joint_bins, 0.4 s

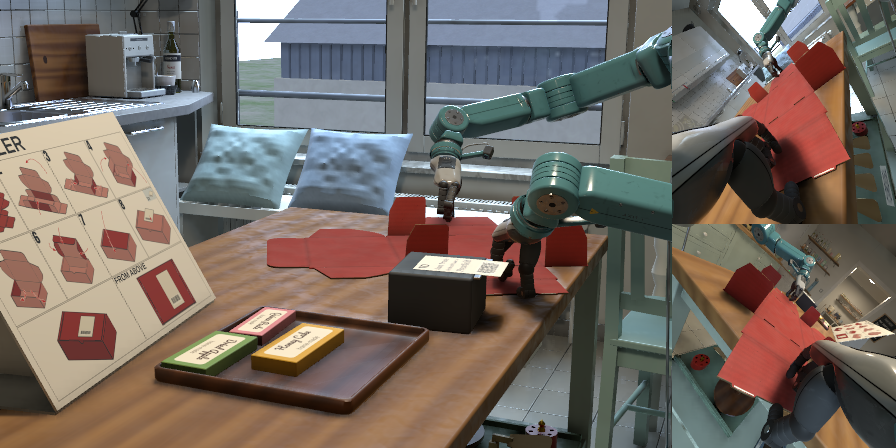R joints 63 52 -66 79 112 -57 -68, 525 -248 845, 4 14 -99, 25 96 14, 27, tips 16 17 107, 17 74 106, 7 43 74. L joints 41 38 -23 82 83 -79 -61, 522 249 851, 4 -12 -99, -27 96 -13, 29, tips 15 -16 107, 16 -76 108, 6 -43 74. Torso joints 286. Base. Camera 873 1628 1253, -6 -98 -21, -100 7 0

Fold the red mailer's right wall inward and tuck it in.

134 128 131 127 130 117 126 73 128 129 128 128 130 129 128 128 128 123 134 131 150 126 129 148 66 129 126 127 128 128 128 128 128 128 128 128 128 128
